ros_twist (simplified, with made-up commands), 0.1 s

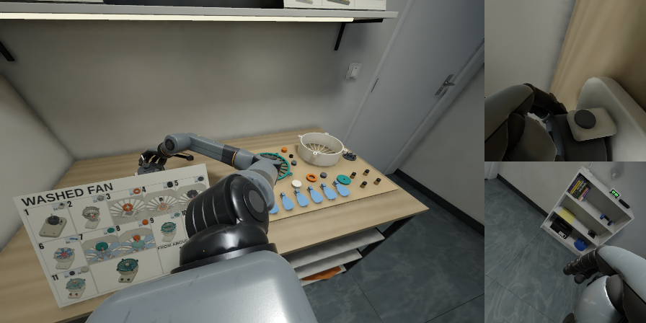R 436 -269 266, -1 0 -100, 100 1 -1, 96, tips 17 -13 122, 29 106 123, 6 107 125, -18 107 121. L -195 689 69, -65 -26 -72, 37 -93 0, 75, tips 16 0 124, 28 -91 125, 6 -91 124, -16 -87 121. Base. Head 76 40. Camera 71 81 552, 19 75 -64, 97 -24 0

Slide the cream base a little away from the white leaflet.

right_twist: {linear: {x: 0.000, y: 0.000, z: 0.000}, angular: {x: 0.00, y: 0.00, z: 0.00}}
right_gripper: {position: 0.096}
right_thumb: {thumb_x: 0.000, thumb_y: 0.000, thumb_z: 0.000}
right_index: {index_x: 0.000, index_y: 0.000, index_z: 0.000}
right_middle: {middle_x: 0.000, middle_y: 0.000, middle_z: 0.000}
right_ring: {ring_x: 0.000, ring_y: 0.000, ring_z: 0.000}
left_twist: {linear: {x: -0.003, y: 0.014, z: 0.001}, angular: {x: -0.01, y: 0.00, z: 0.11}}
left_gripper: {position: 0.060}
left_thumb: {thumb_x: 0.000, thumb_y: 0.000, thumb_z: 0.000}
left_index: {index_x: 0.000, index_y: 0.000, index_z: 0.000}
left_middle: {middle_x: 0.000, middle_y: 0.000, middle_z: 0.000}
left_ring: {ring_x: 0.000, ring_y: 0.000, ring_z: 0.000}
cmd_vel: {linear: {x: 0.000, y: 0.000}, angular: {z: 0.00}}
head: {pan: 0.00, tilt: 0.00}
